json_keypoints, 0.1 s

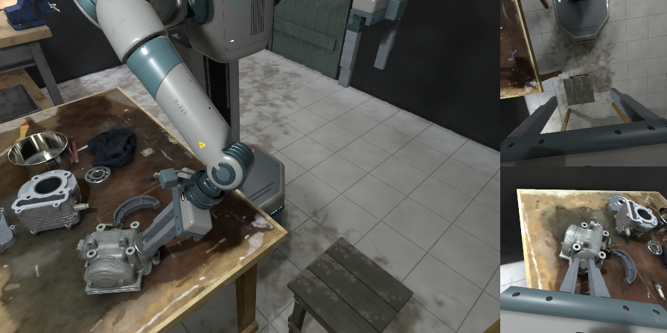R 537 -610 75, -38 -54 -75, -88 45 12, 21. L 616 -72 310, 0 0 -100, 0 100 0, 128. Camera 968 -717 633, -56 49 -67, 65 76 1
{"right": {"points": [582.9, -545.1, 164.8, 554.9, -619.3, 72.4, 518.6, -600.6, 77.5]}, "left": {"points": [616.7, -72.4, 429.8, 616.5, 1.7, 309.8, 616.4, -146.3, 309.7]}}

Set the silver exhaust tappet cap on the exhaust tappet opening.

{"right": {"points": [581.7, -546.5, 163.4, 547.7, -623.8, 76.3, 523.4, -599.1, 71.0]}, "left": {"points": [616.5, -72.6, 429.8, 616.3, 1.4, 309.8, 616.3, -146.6, 309.8]}}
